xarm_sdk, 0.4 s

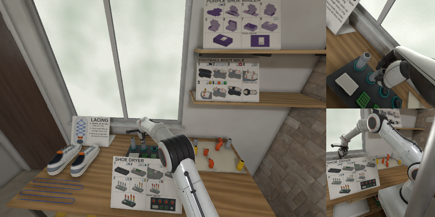R 780 394 152, 1 0 -100, 96 28 1, 26, tips 21 41 177, 34 86 178, 8 91 178, -14 61 79, -31 59 72. Base. Camera 34 165 853, 88 7 -46, 8 -100 0
arm.set_servo_cartesian([779.8, 394.0, 151.7, 179.5, -0.1, 106.4])
arm.set_gripper_position(163)
arm.move_thumb(21.2, 40.9, 176.9)
arm.move_index(34.0, 85.9, 177.9)
arm.move_middle(8.2, 90.7, 178.2)
arm.move_ring(-14.1, 61.0, 79.5)
arm.move_little(-31.1, 59.4, 72.1)
base.move(0.0, 0.0, 0.0)

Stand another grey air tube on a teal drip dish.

arm.set_servo_cartesian([780.0, 394.0, 148.9, 179.5, -0.1, 106.3])
arm.set_gripper_position(178)
arm.move_thumb(21.2, 39.2, 177.0)
arm.move_index(33.9, 87.7, 178.0)
arm.move_middle(8.2, 92.4, 178.3)
arm.move_ring(-14.3, 60.9, 79.5)
arm.move_little(-30.6, 59.3, 72.1)
base.move(0.0, -0.2, 0.0)
